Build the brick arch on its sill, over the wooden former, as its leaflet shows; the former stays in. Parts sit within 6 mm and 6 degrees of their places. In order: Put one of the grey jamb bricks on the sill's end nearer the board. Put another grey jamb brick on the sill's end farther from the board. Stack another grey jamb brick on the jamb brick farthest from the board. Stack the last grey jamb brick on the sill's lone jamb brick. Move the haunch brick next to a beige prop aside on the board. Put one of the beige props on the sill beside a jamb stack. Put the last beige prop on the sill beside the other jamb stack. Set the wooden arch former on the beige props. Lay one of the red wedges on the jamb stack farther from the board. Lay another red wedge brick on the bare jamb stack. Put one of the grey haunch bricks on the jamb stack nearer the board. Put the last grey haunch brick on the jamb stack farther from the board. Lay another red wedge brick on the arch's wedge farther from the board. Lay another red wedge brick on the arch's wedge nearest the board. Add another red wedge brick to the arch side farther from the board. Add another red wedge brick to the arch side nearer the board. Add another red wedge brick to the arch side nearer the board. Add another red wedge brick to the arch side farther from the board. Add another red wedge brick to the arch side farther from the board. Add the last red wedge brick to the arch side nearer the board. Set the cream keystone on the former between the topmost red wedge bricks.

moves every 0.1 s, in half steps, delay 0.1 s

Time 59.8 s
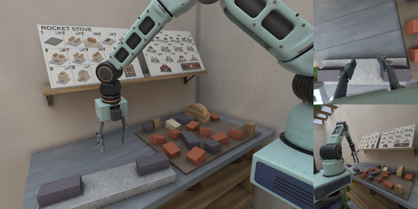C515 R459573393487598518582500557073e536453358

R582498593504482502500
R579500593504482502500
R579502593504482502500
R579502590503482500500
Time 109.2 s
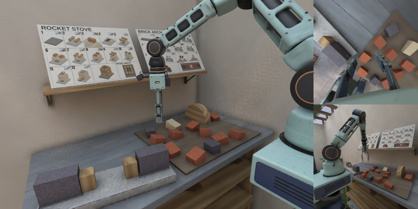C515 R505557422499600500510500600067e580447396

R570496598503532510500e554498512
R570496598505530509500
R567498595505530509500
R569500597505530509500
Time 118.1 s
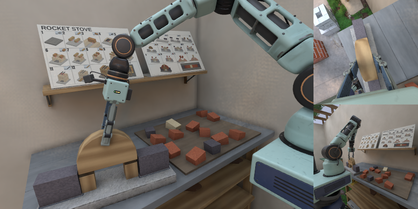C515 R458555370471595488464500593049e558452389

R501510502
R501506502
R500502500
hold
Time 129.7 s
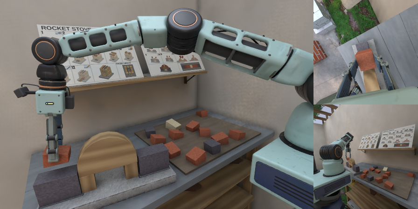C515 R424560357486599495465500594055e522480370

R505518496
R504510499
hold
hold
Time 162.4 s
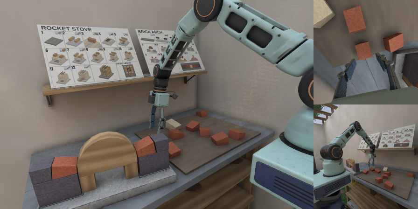C515 R498583442485599492547500412074e548460389

R504512505
R501506502
hold
hold
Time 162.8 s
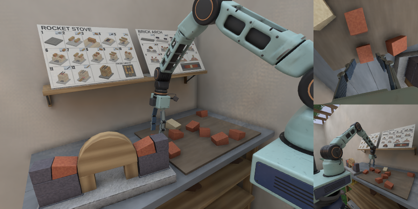C515 R499586443486599492547500411074e547461390

hold
R500516500
R499532498500498497500
R499536498
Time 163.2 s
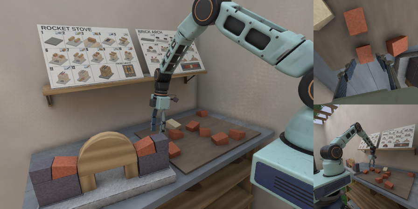C515 R499589443487599492547499412074e546463391

R498532501500500500500
R501524502
R500516500
hold
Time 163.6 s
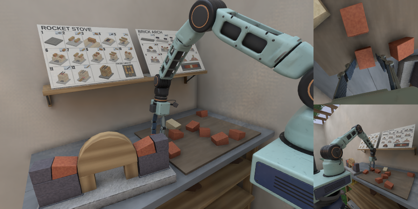C515 R499594443487599492547499412074e545466393

hold
R500500500500500500472
hold
hold
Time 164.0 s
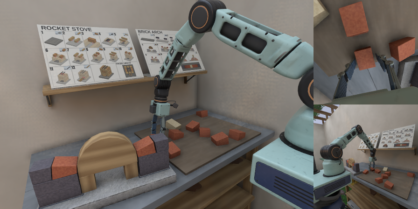C515 R499595443487599492547499412072e545467393

hold
hold
hold
hold
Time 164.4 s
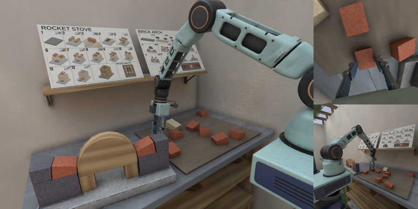C515 R499595443487599492547499412055e545467393

hold
R500480500
R499460498
R494438492
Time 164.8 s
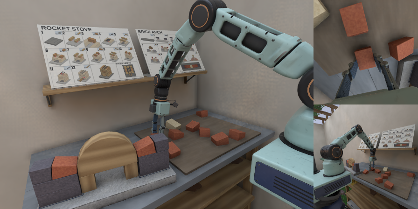C515 R499592443487599492547499412055e545466392

R485428482
R470418465498502501500
R455416447496502501500
R444420434494502502500
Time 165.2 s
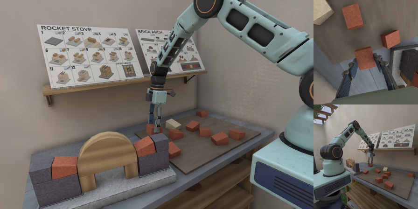C515 R494576437486599492546499411055e547458386

R438426430495502504500
R437428425495502504500
R437430425495502504500
R434436425494504505500
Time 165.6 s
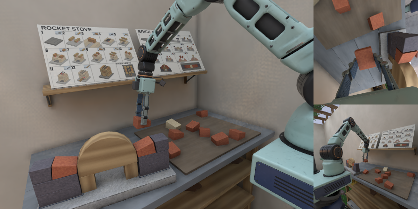C515 R480560421484598489545498411055e547450375

R431438422494504505500
R432444419495502507500
R429448419495502507500
R427452417495504507500
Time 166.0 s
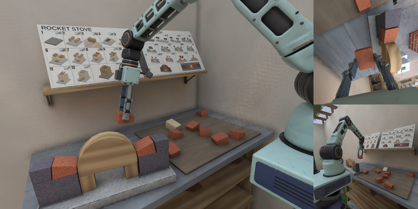C515 R465547404480597486543496410055e546447366

R426458416496504508500
R424466413495504510500
R424474413496504511500
R425490414498504510500
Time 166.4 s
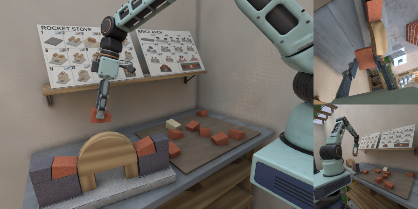C515 R448539386474595484540496408055e543447359

R424500410498504513500
R425516411498504513500
R429526419499504511500
R443532433499502511500
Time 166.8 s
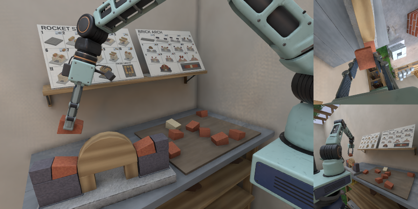C515 R431541366466593484537498407055e537451352

R459532451501502510500
R477524473
R487520482500500503500
R495516491500500503500
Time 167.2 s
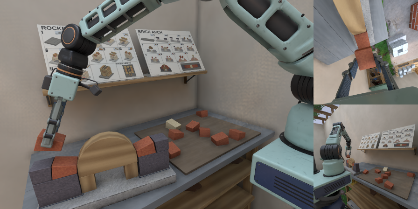C515 R423547357461591485536500407055e532455348

R497510497
hold
R500500500
hold
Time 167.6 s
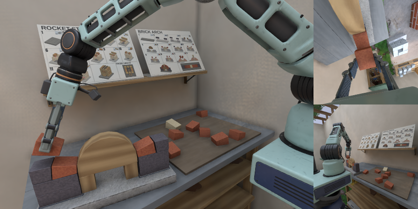C515 R423550356460590485536500407055e531456348

hold
R515504506
R527512511
R534524513
R533534514
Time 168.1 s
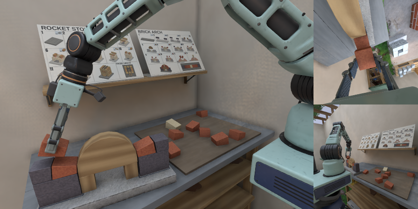C515 R427553357460590485536500407055e534453349

R525534511
R515526506
R507520502
R503514503
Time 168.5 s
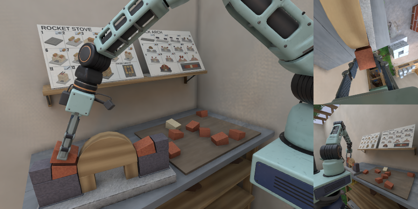C515 R431559359460590485536500407055e535453350

R503508503
R503504500
hold
R500500500500500500516
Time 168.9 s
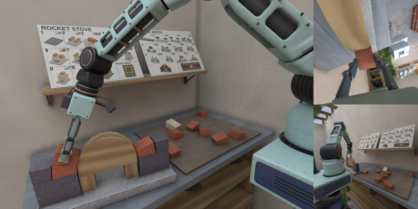C515 R431561359460590485536500407055e534454351

R500500500
hold
hold
hold
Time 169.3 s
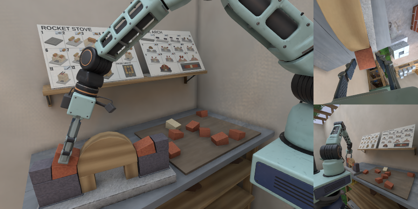C515 R431561359460590485536500407071e534454351

hold
R510484505
R521466509
R530450511
R539446515
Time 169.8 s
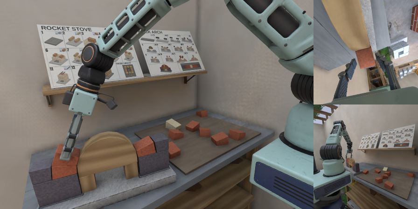C515 R434556360460590485536500407071e539449350

R560444525500502503500
R582444535500504503500
R599456542501504502500
R606474544503506500500
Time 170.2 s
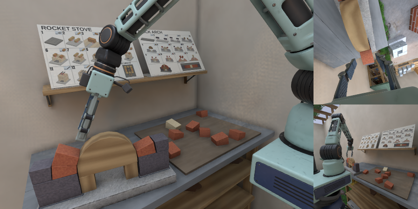C515 R447545365458590485535501406071e550440351

R608492545501506502500
R608502547503506503500
R609512549504506502500
R607516549503506500500
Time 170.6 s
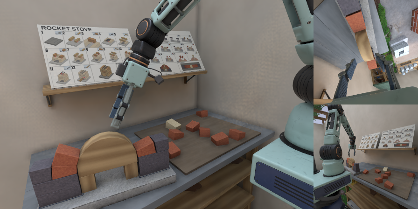C515 R473542376454588490529504405071e573430351

R608522550503506500500
R606524551503506500500
R605528550503504500500
R604530551502504499500
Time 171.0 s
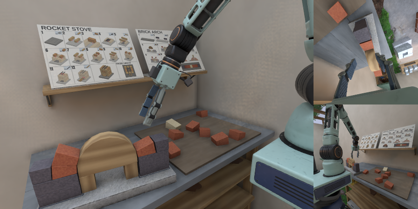C515 R494545386452588493525507404071e582427350

R603534554500506500500
R601534554500506500500
R602536555
R600538557500504497500
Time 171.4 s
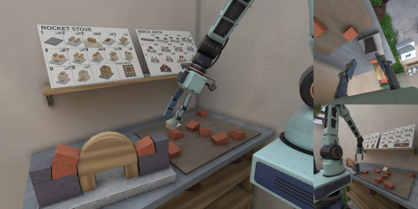C515 R517552397451587496521507403071e588427352

R597538559
R597540559499502498500
R596542561497502497500
R597544562496502495500
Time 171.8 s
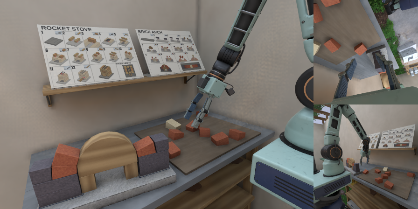C515 R539560409451587496520507402071e587428361

R593544563496502495500
R593548563496502495500
R589550561e492542583
R584550560499502496500
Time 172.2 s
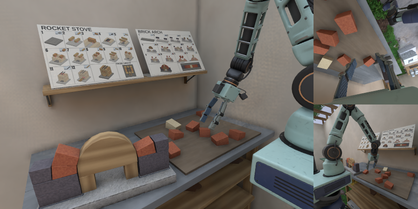C515 R560570423452588494518503402071e584435379

R567544548498502494500
R551538535
R533530524499500498500
R520522514499500498500
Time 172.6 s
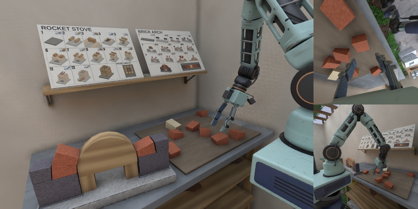C515 R575580433454589492518500402071e585445394

R509516508
R505512503
hold
hold
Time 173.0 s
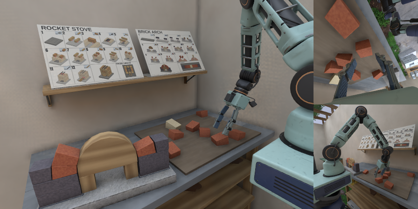C515 R578584435455589491518500402071e586448399

hold
hold
R497516500
R495534497500500497500
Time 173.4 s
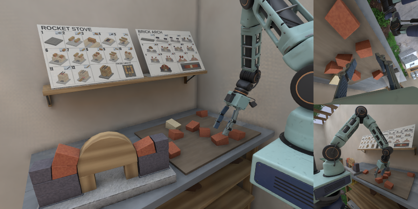C515 R578584435455589492518500402071e586449399

R497540497
R500536500
R501528502
R500518500
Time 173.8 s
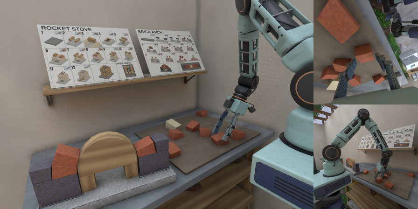C515 R578593435456589491518499402071e585454404

R500506500500500500503
R502502499
hold
R500500500500500500472
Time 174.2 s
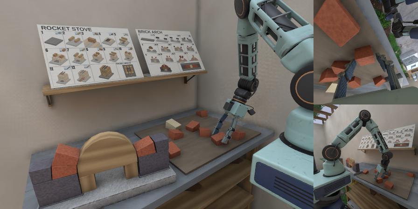C515 R578594435456589491518499402074e585454405

hold
hold
hold
hold
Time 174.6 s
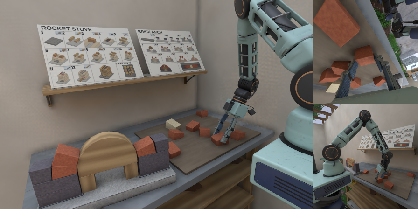C515 R578594435456589491518499402055e585454405

hold
hold
hold
R500482500
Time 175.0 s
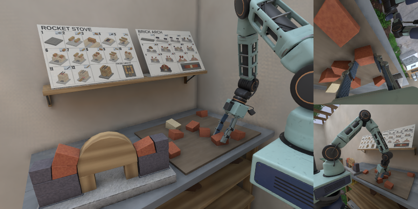C515 R578594435456589491518499402055e585454405

R499462498
R492444494
R481432487
R460426474500498497500
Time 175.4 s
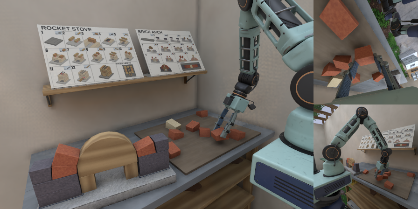C515 R576585434456589492518500402055e585449400

R440428459500496494500
R423434450502494493500
R416438448502494493500
R414444445502494493500
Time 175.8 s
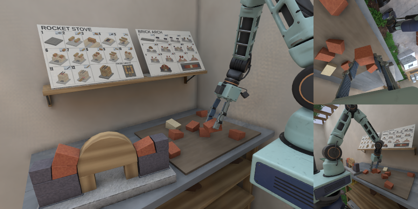C515 R562570425461592492521500402055e582437381

R413448443499492493500
R408452441499492493500
R408454444502494493500
R406458441502494493500
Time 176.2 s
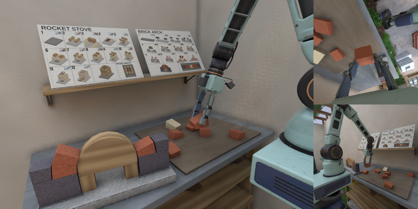C515 R543559413468594491526500403055e582430362

R406462441502494493500
R404468442501494492500
R401472442502494493500
R401480442502494493500
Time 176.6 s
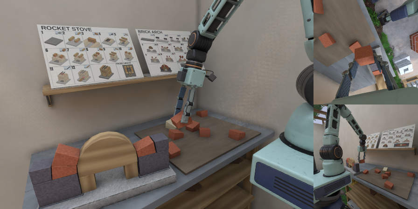C515 R522552400475597492531500405055e582428353

R400486441502494493500
R401494442502496496500e446512488
R405502447502496496500
R421510457
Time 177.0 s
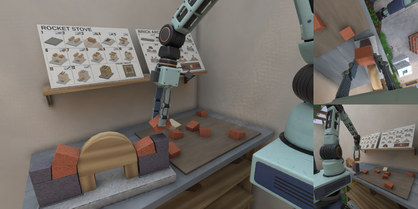C515 R500550388481598493535500406055e573430350

R442514468502498499500
R462512477
R476510487
R486510493
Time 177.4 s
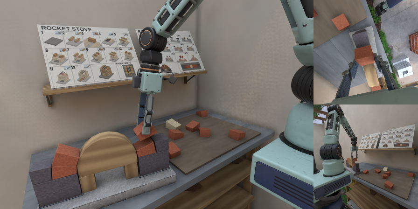C515 R488553381483598494536500407055e563433349

R492508496500498500500
hold
hold
hold
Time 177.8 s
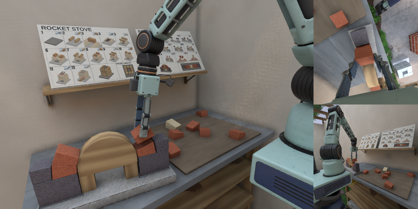C515 R486554381483598493537500407055e561434349

hold
R499512498
R495526497
R495526497
R496518498
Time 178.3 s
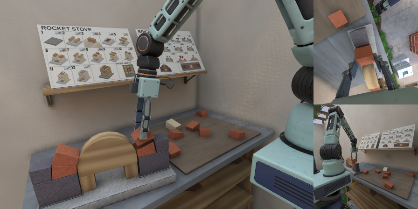C515 R486557380483598493537500407055e559435350

R499510498500502500500
R497506500
R497504500500500500500
R499506498500500500516
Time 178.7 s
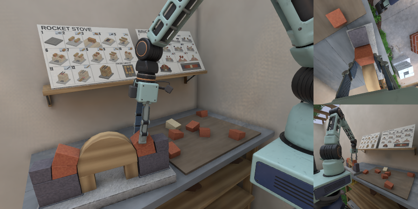C515 R485560380483598494536500407055e557436350

hold
hold
hold
hold
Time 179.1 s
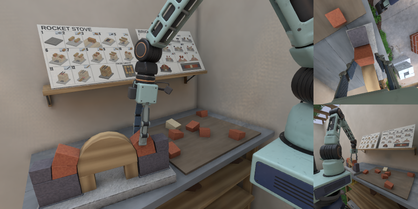C515 R485561380484598494536500407072e556436350

hold
R510484505
R519466507
R527452511
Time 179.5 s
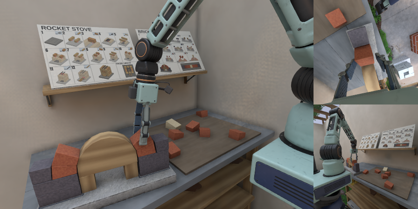C515 R485559380484598494536500407071e558436350

R532450513500498500500
R532458520500490500500
R535472528500480500500
R533494535500466497500
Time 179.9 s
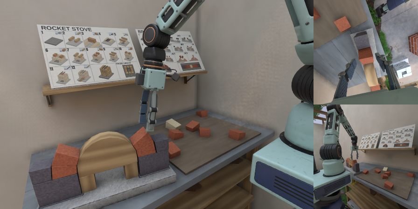C515 R492549383483598493539501408071e567431349

R531510539500454497500
R526522541502446499500
R526528541502442499500
R525532536502442499500
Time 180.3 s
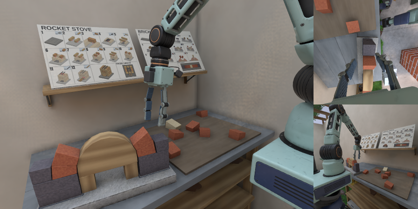C515 R499550392487598489566500425071e567432354

R523536533502444499500
R521538534502442499500
R521540534502442499500
R520542533501442502500
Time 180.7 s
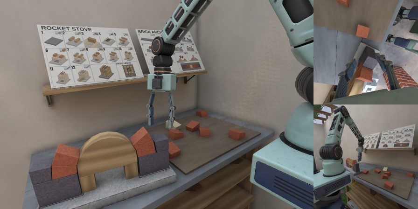C515 R504558399494599484592500461071e561436362

R520544533501442502500
R519544531502442499500
R519548531502442499500
R519552531503444500500
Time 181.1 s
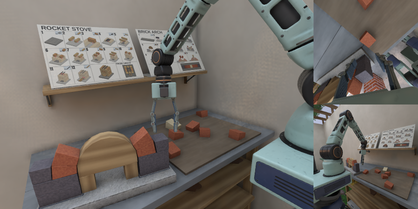C515 R509567406501599483600500504071e557442371

R517550530503448500500
R513546525501456502500
R511540519501466502500
R509532516503476500500
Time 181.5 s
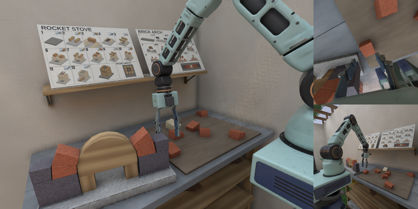C515 R512578413507599485590501543071e553448379

R505524509502486499500
R502518506500492500500
R503512503
R501506502
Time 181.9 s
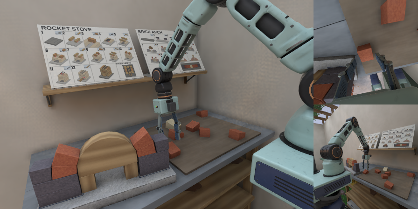C515 R514585415508599486584500555071e551451382

hold
hold
hold
R502514499
